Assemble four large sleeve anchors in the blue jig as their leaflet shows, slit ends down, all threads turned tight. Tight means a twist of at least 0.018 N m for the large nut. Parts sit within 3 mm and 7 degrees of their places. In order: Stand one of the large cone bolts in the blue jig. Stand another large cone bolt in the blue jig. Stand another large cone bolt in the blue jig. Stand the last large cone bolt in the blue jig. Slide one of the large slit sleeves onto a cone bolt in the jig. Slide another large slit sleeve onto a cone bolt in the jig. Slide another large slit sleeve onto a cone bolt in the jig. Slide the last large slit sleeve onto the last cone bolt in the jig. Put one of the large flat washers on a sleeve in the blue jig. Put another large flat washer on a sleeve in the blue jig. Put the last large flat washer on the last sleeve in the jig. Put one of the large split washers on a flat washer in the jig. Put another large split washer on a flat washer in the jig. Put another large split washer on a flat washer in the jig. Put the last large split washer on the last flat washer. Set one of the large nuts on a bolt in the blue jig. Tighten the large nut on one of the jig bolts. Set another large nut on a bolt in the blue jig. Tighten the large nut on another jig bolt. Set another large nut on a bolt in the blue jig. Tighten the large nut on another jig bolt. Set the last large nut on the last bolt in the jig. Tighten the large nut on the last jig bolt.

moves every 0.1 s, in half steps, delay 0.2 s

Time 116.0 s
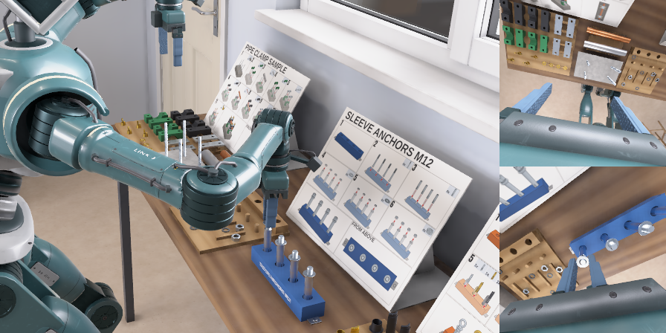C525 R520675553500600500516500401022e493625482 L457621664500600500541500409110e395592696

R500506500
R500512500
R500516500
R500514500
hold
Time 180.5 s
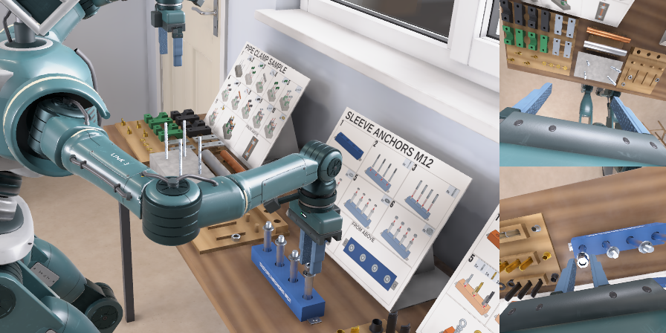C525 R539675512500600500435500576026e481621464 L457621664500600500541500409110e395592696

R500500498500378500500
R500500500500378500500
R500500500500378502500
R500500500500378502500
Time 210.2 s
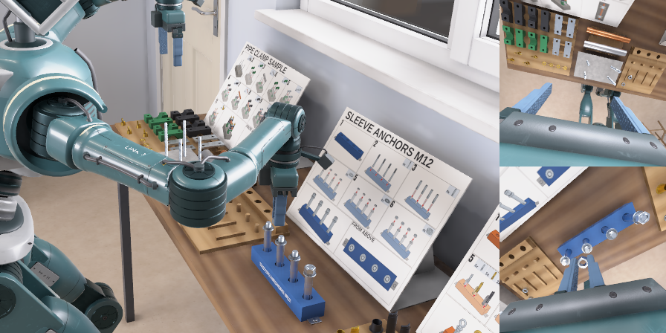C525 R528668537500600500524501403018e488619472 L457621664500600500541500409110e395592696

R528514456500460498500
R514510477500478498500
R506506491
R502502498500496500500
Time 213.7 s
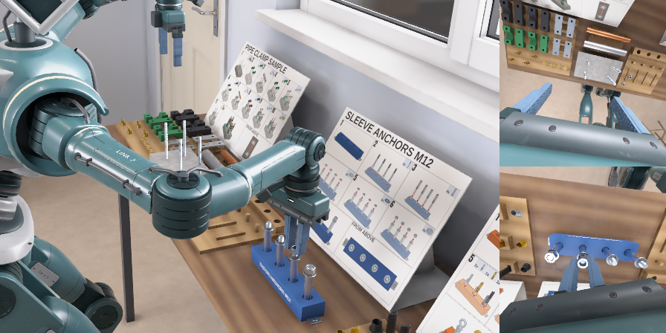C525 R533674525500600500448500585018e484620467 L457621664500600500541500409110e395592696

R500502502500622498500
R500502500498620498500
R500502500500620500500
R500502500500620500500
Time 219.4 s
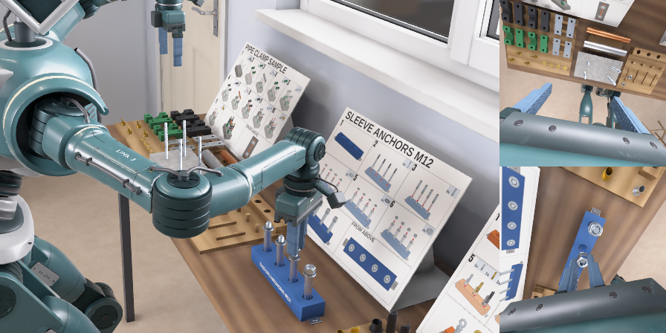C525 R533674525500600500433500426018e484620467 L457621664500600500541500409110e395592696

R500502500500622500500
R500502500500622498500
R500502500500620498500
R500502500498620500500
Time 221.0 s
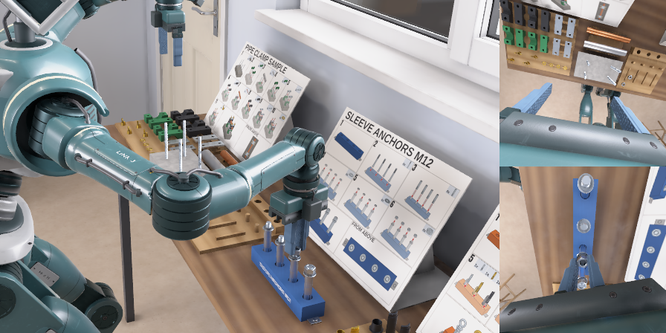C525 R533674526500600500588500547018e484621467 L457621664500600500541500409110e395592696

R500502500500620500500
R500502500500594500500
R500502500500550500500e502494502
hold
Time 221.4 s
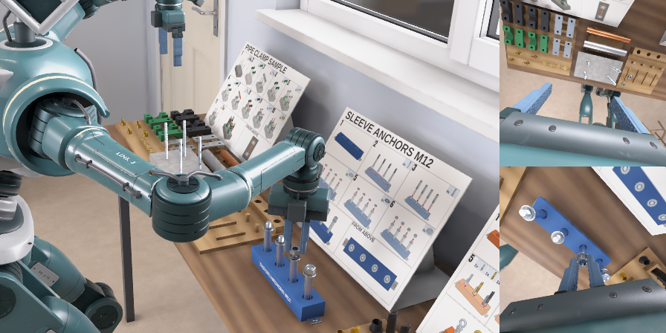C525 R533674526500600500595500468018e484622467 L457621664500600500541500409110e395592696

hold
hold
R500502500500498502510
R500502500500498502508
hold
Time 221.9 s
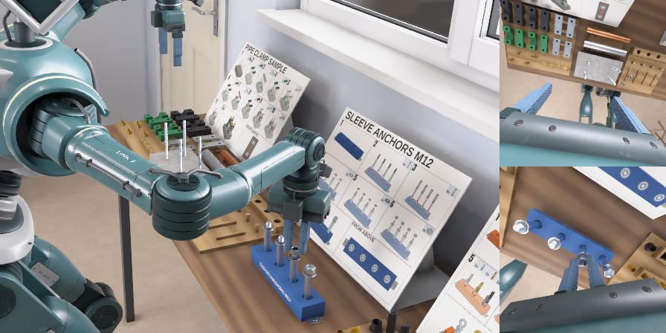C525 R533674526500600500592500462018e484621467 L457621664500600500541500409110e395592696

hold
R500500500500474500500
R500500500500428500500
R500500500500392500500
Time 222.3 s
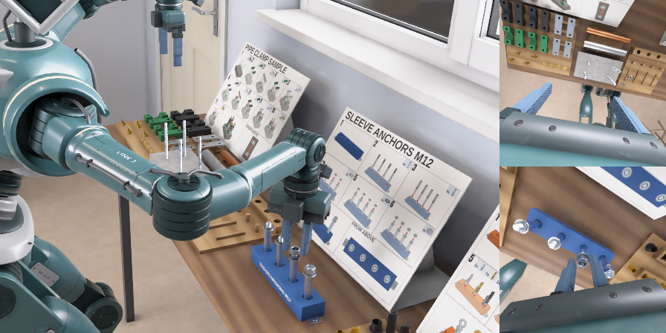C525 R533675526500600500593500464026e484621468 L457621664500600500541500409110e395592696

R500498500502380500500
R502498500502378500500
R502500500502380500500
R500500500500380500500
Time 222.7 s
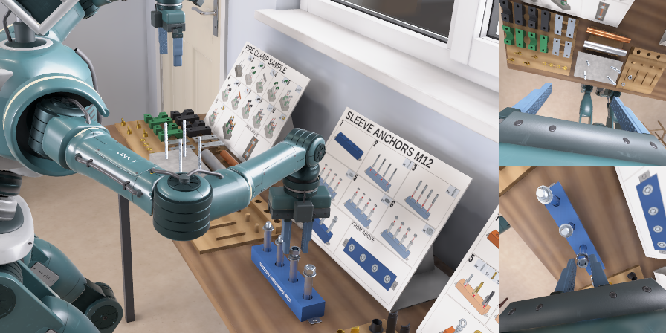C525 R533675526500600500593500538026e484621468 L457621664500600500541500409110e395592696

R500500500500380500500
R500500500502378500500e500492498
R500500500502378500500
R500498500500378500500
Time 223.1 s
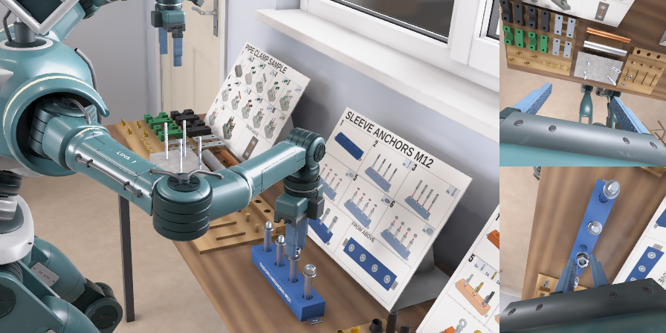C525 R533675526500600500532500595026e484621468 L457621664500600500541500409110e395592696

R500500500500378500500
R500500500500378502500
R500500500500380502500
R500500500502380500500
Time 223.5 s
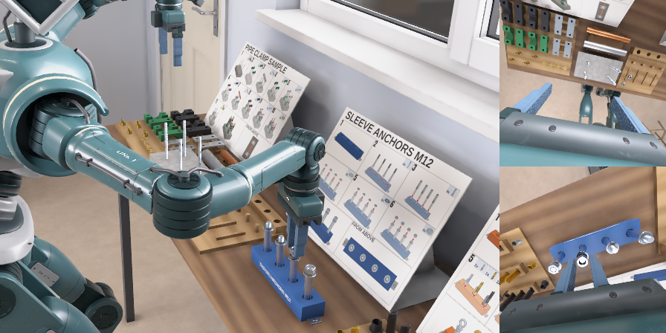C525 R533675526500600500447500585026e484621468 L457621664500600500541500409110e395592696

R500500500502380500500
R500500500502378500500e500490498
R500500500500378500500
R500500500500378500500
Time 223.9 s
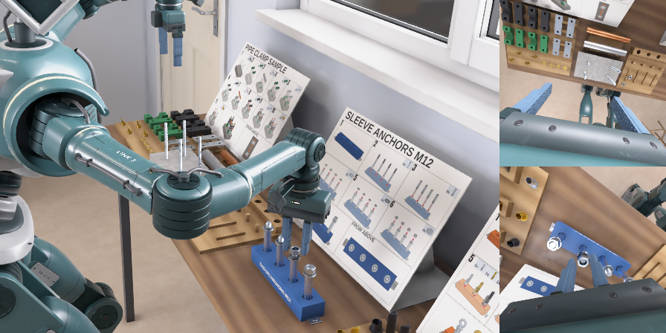C525 R533675526500600500401500515026e484620467 L457621664500600500541500409110e395592696

R500500500500378502500
R500500500500378502500
R500500500502378500500
R500500500502380500500
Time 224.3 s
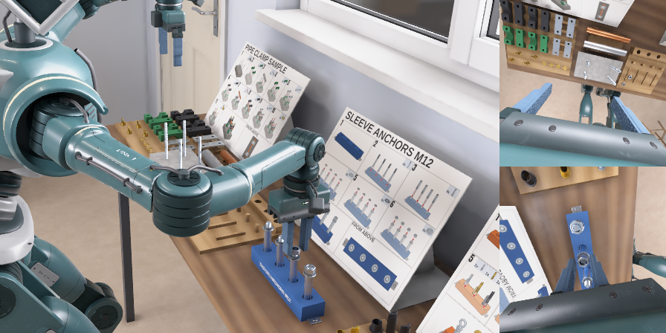C525 R533674526500600500426500433026e484620468 L457621664500600500541500409110e395592696

R500500500500380500500
R500500500500406500500
R500500500500450500500
hold
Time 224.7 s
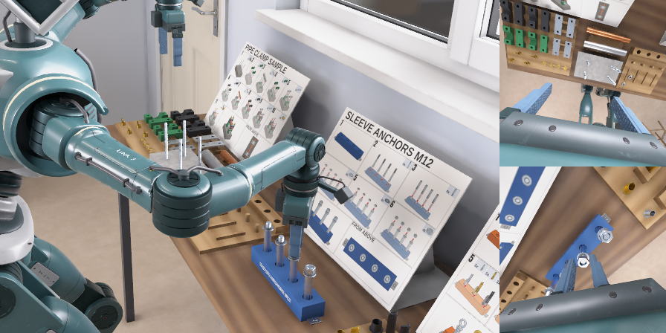C525 R533675526500600500502500400026e484620467 L457621664500600500541500409110e395592696

hold
hold
R500500500500500500474
hold
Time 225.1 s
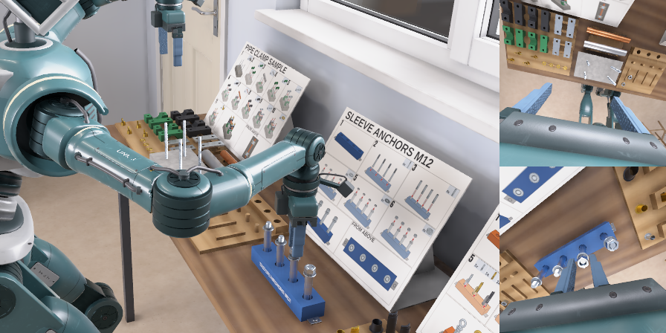C525 R533674526500600500514500401026e484620467 L457621664500600500541500409110e395592696

hold
hold
R500500500500526500500
R500500500500572500500e502494502
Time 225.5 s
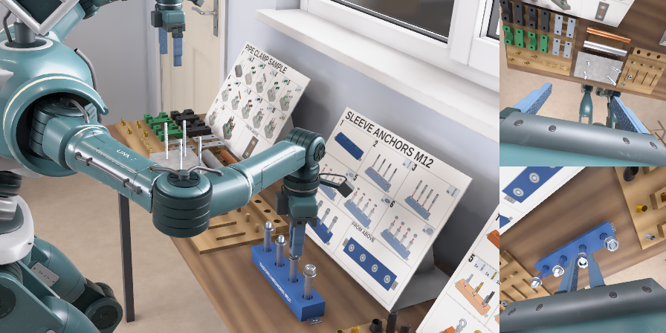C525 R533674526500600500514500401018e484620467 L457621664500600500541500409110e395592696

R500500500500608500500
R500500500500620500500
R500500500500620500500
R500500500498620500500
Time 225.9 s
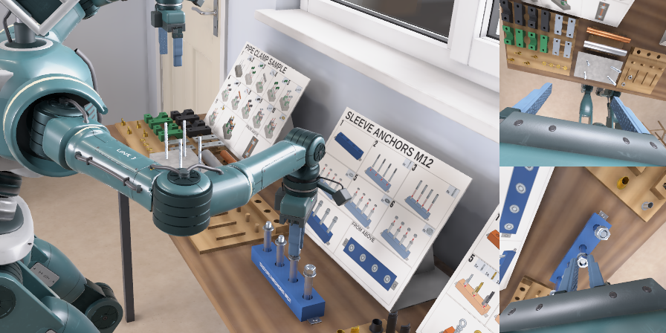C525 R533675526500600500451500413018e484619467 L457621664500600500541500409110e395592696

R500500500498622500500
R500500500500622500500
R500502500500622498500
R500502500498620498500
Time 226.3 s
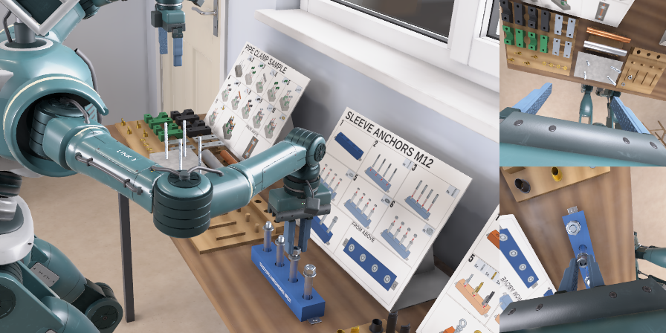C525 R533675526500600500402500482018e484620468 L457621664500600500541500409110e395592696

R500502500498620500500e500496500
R500502500500622500500
R500502500500622498500
R500502500498620498500
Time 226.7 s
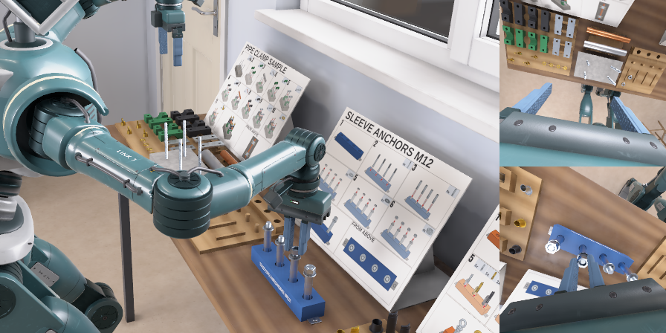C525 R533675526500600500423500564018e484620468 L457621664500600500541500409110e395591696

R502502500498620500500
R502502500500620500500
R500502498500622498500
R500502500498620498500
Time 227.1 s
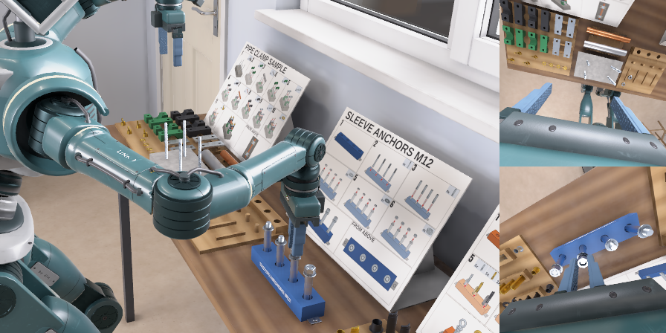C525 R533675526499600500499500600018e484621468 L457621664500600500541500409110e394592696

R502502500498620500500e502496502
R502502500498622500500
R500502498498622498500
R500502498498622498500
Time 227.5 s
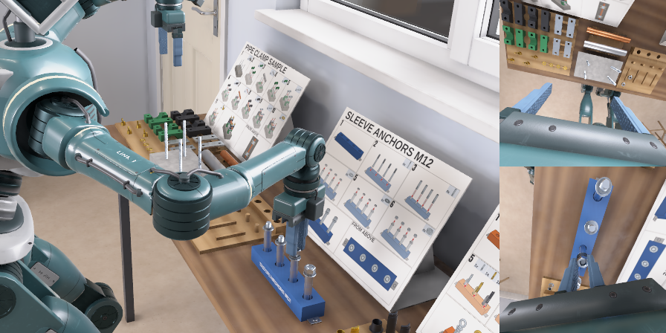C525 R533675526500600500576500565018e484621468 L457621664500600500541500409110e395592696

R500502498498622500500
R500502498498622500500
R500502500498594500500
R500502500500550500500
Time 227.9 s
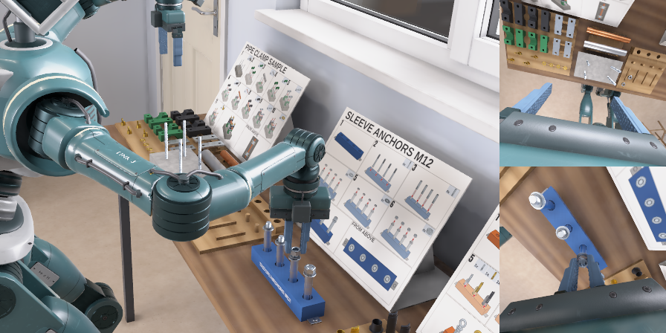C525 R533675526500600500599500484018e484622468 L457621664500600500541500409110e395592696

hold
hold
hold
R500502500500498500510
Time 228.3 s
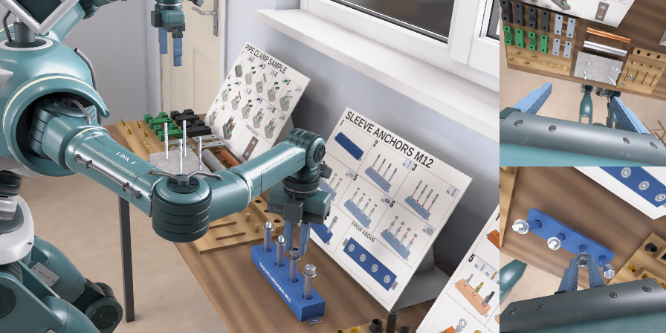C525 R533675526500600500593500462018e484622467 L457621664500600500541500409110e395592696

R500502500500498500508
hold
hold
R500500500500474500500
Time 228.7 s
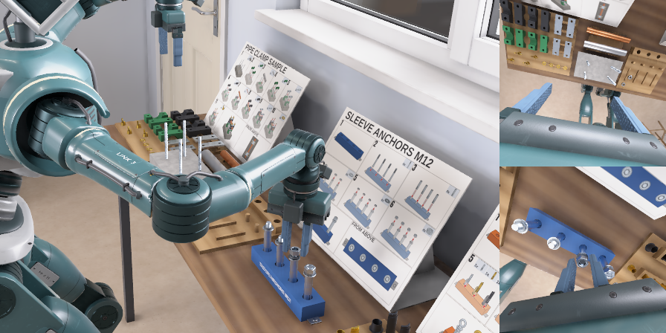C525 R533675525500600500593500463026e484622467 L457621664500600500541500409110e395592696

R500500500500428500500
R500500500500392500500e502494502
R500498502500380500500
R500498500502380500500
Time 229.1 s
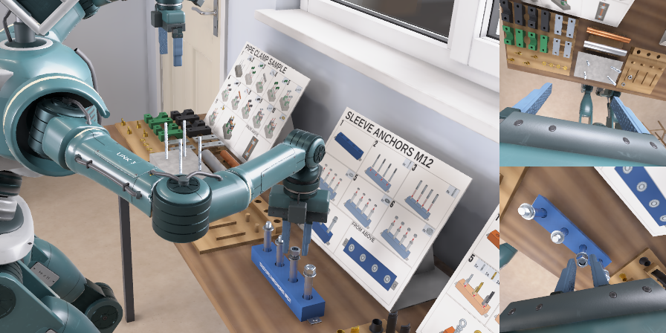C525 R533675525500600500600500506026e484622468 L457621664500600500541500409110e395592696

R500500500502380502500
R500500500500378500500
R500500500500378500500
R500500500500378500500e500490498
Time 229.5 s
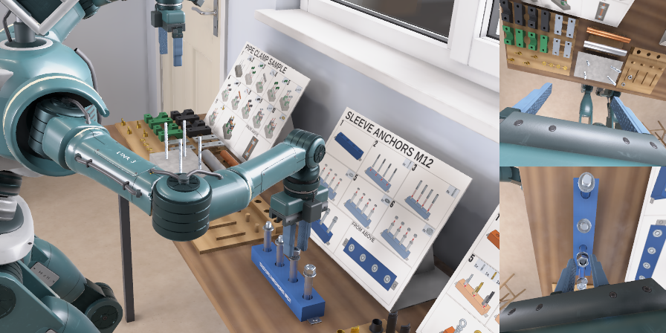C525 R533675526500600500560500580026e484621468 L457621664500600500541500409110e395592696

R500500500502380500500
R500500500502380500500
R500500500500380502500
R500500500500378500500
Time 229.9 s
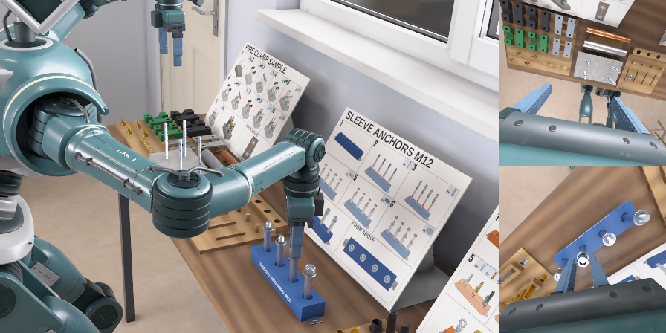C525 R533675526500600500477500597026e484620467 L457621664500600500541500409110e395592696

R500500500502378500500
R500500500502378500500
R500500500500378502500
R500500500500378500500
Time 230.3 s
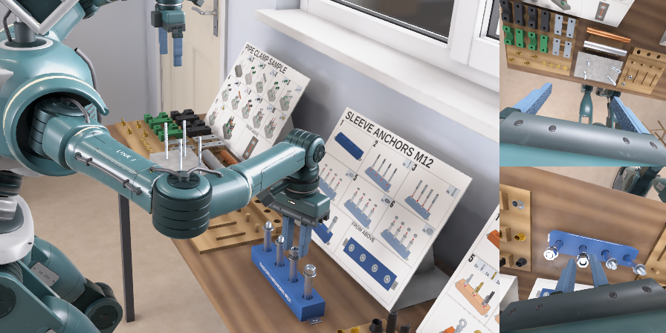C525 R533675525500600500411500545026e484620467 L457621664500600500541500409110e395592696

R500500500500380500500
R500500500502380500500e500490498
R500500500500378502500
R502498500500378502500
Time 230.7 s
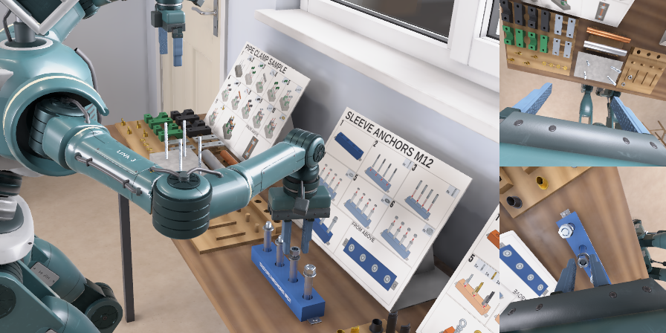C525 R533675526500600500408500460026e484620467 L457621664500600500541500409110e395592696

R500500500500378500500
R500500500502378500500
R500500500502380500500
R500500500500406502500
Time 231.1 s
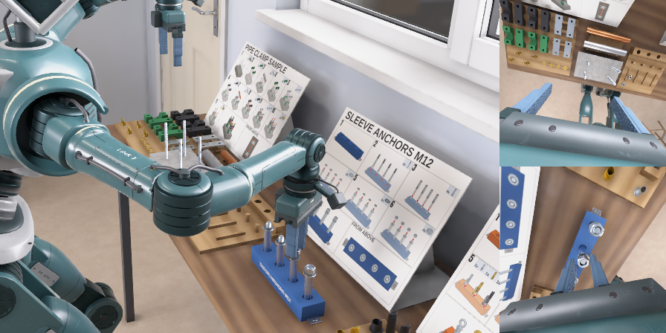C525 R533675525500600500472500404026e484619467 L457621664500600500541500409110e395592696

R500500500500450500500
R500500500500486500500
hold
hold
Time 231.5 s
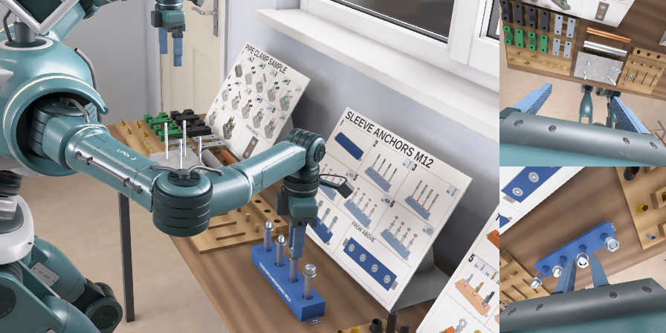C525 R533675526500600500515500401026e484620467 L457621664500600500541500409110e395592696

R500500500500500500474
hold
hold
hold
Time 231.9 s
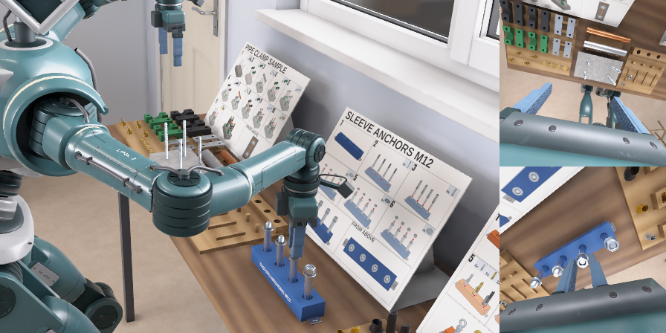C525 R533675525500600500515500401019e484620467 L457621664500600500541500409110e395592696

R500500500500528500500
R500500500500574500500
R500500500498608500500
R500500500498618500500
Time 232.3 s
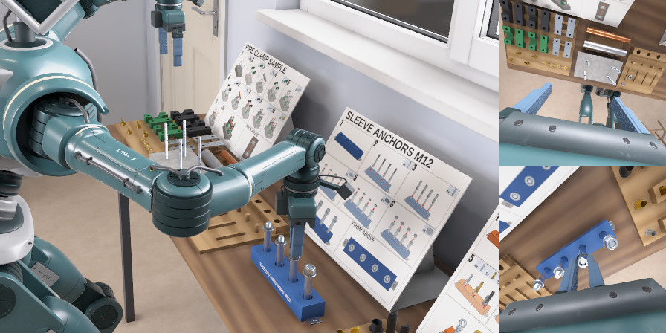C525 R533675525500600500491500400018e484620467 L457621664500600500541500409110e395592696

R500500500500620500500e502496502
R500500500500620498500
R500500500500620498500
R500500500498622500500
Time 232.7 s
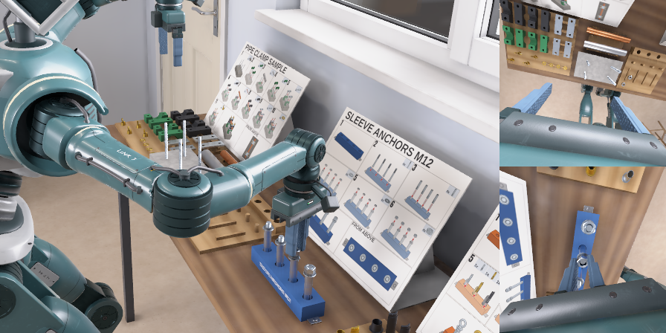C525 R533675525500600500419500441018e484620467 L457621664500600500541500409110e395592696

R500500500500622500500
R500502500500622498500
R500502500500622498500
R500502500498620500500
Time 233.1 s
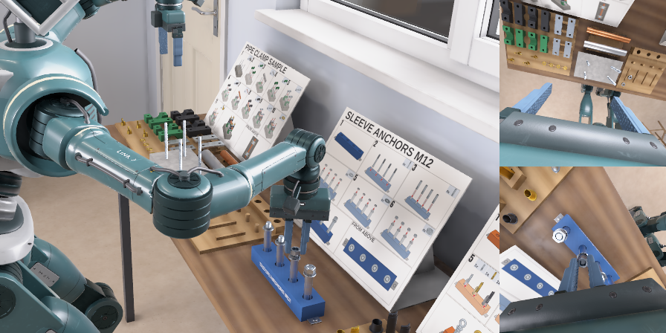C525 R533675525500600500403500525018e484621467 L457621664500600500541500409110e395592696

R500502500498620500500e500496500
R500502500498620500500
R500502500498622500500
R500502500498622500500
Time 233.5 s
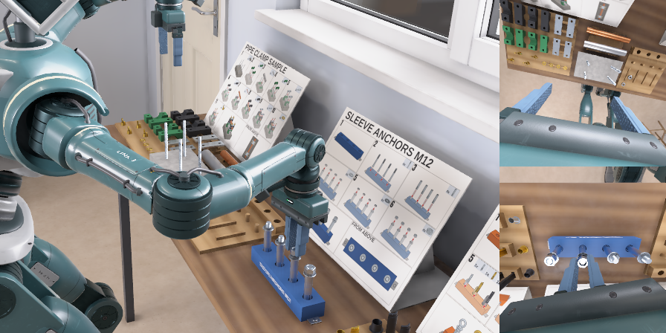C525 R533675526500600500456500590018e484620467 L457621664500600500541500409110e395591696

R500502500498620500500
R500502500498622500500
R500502498498622500500
R500502498500622500500
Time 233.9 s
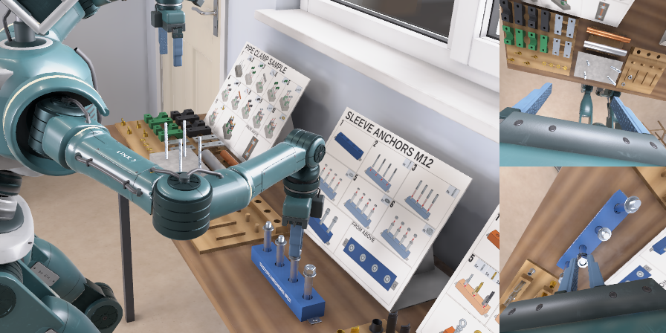C525 R533675526500600500541500591018e484621468 L457621664500600500541500409110e394592696

R500502498498622500500e500494498
R500502500498622500500
R500502500498622500500
R500502500498620500500
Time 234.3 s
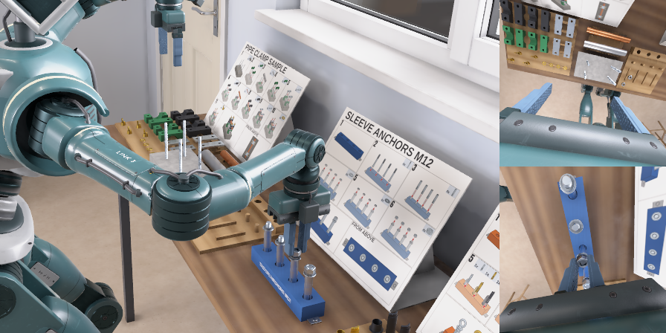C525 R533675526500600500596500527018e484621467 L457621664500600500541500409110e395592696

R500502500500596500500
R500502500500550500500
hold
hold
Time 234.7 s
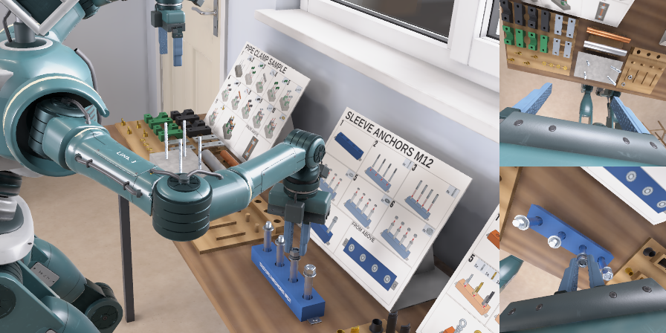C525 R533675526500600500593500463018e484621467 L457621664500600500541500409110e395592696

R500502500500500500510
R500502500500500500508
hold
hold
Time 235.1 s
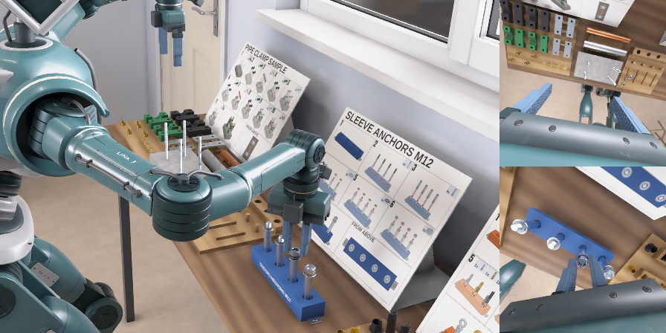C525 R533676526500600500593500463028e484622468 L457621664500600500541500409110e395592696

R500500500500492500500
R500500500500450500500
R500500500500406502500
R500498500500382502500
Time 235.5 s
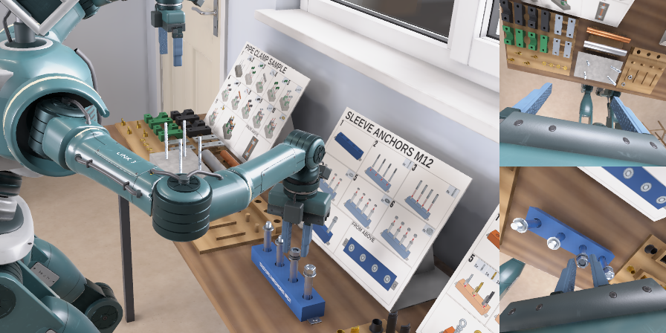C525 R533676525500600500597500476026e484622468 L457621664500600500541500409110e395592696

R500500500502380500500
R500500500502378500500
R500500500500378500500
R500500500500378500500e502492502
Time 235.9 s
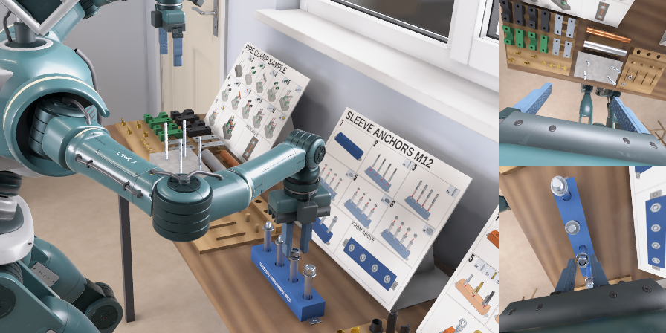C525 R533675525500600500582500557026e484622467 L457621664500600500541500409110e395592696

R500500500502378500500
R500498500502378500500
R500500500500378500500
R500500500500378500500
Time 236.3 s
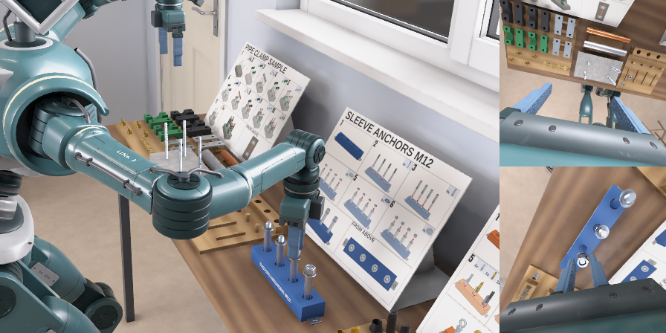C525 R533675525500600500509500600026e484621467 L457621664500600500541500409110e395592696

R500500500500380502500
R500500500500380502500
R500500500502378500500
R500500500502378500500e500492498
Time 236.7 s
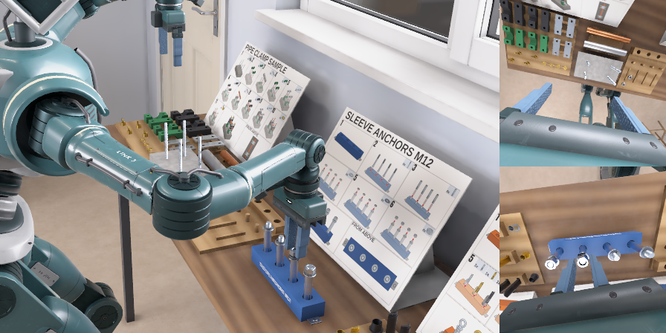C525 R533675526500600500430500571026e484621468 L457621664500600500541500409110e395592696

R500500500500378500500
R500498500500378500500
R500500500500378502500
R500500500502380502500
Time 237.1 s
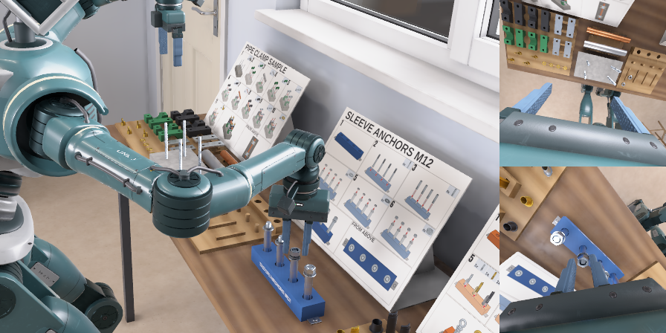C525 R533675526501600500400500491026e484620467 L457621664500600500541500409110e395592696

R500500502502380502500
R500500500500378500500
R500500500500380500500
R500500500500378500500e502492502
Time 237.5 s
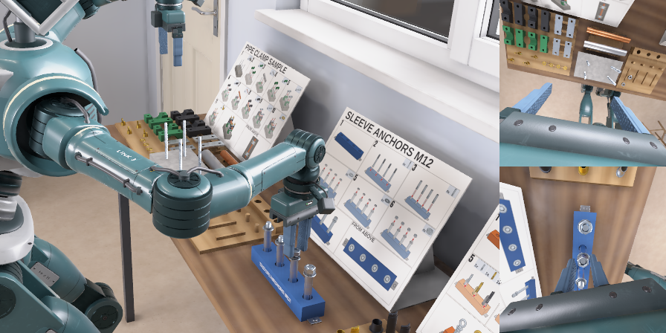C525 R533675526500600500442500418026e484620468 L457621664500600500541500409110e395592696

R500500500502386500500
R500500500502426500500
hold
hold
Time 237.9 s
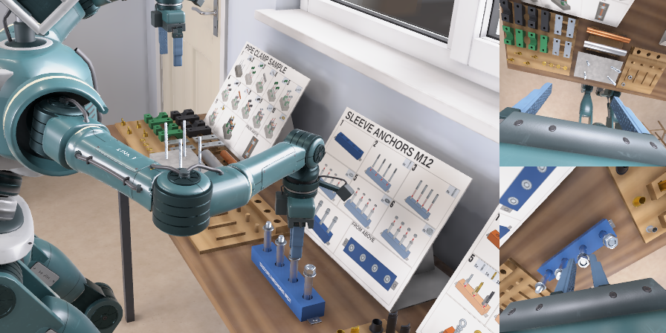C525 R533675526500600500513500401026e484619467 L457621664500600500541500409110e395592696

hold
R500498500498500500474
hold
R500500500
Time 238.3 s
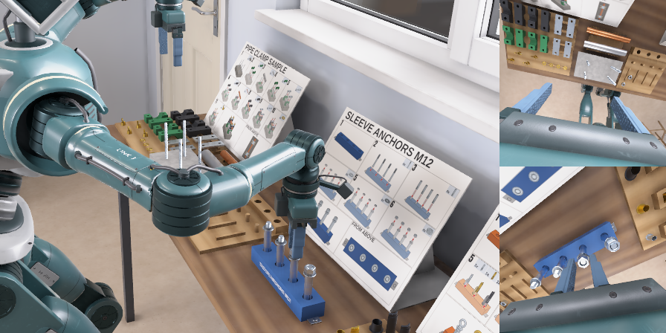C525 R533675526500600500515500401020e484619467 L457621664500600500541500409110e395592696

hold
R500500500500526500500
R500500500500572500500
R500500500500608500500
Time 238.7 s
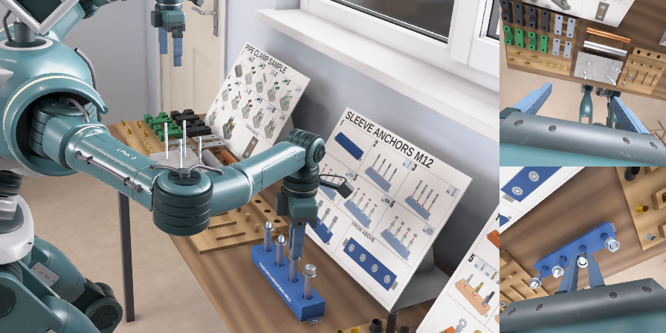C525 R533675526500600500509500400018e484619468 L457621664500600500541500409110e395592696

R500500500500620500500
R500500500500622500500
R500502500500620500500
R500502500498620500500
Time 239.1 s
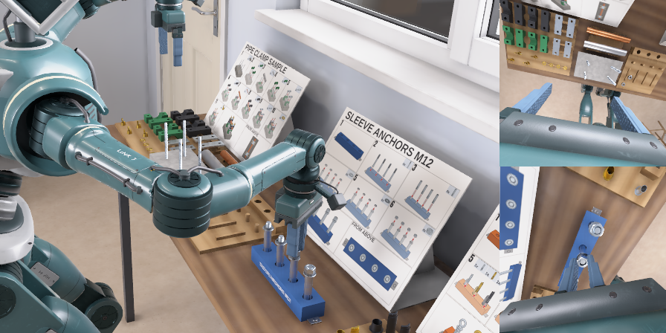C525 R533675526500600500433500425018e484620467 L457621664500600500541500409110e395592696

R500502500498622500500e502496502
R500502500498622498500
R500502498500622498500
R500502498500622500500
